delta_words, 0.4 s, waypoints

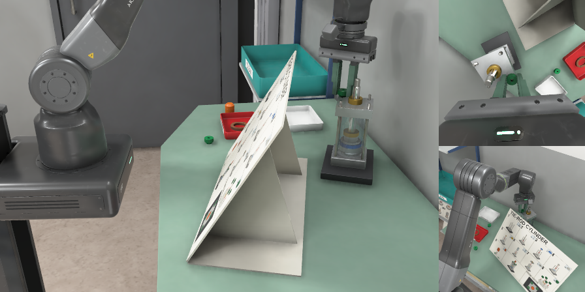R 270 353 1006, 0 100 0, -82 0 57, 21. Base. Camera 531, -1 44 90, 100 2 0

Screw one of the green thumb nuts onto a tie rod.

R right 0 cw 56 close 21 B500500500
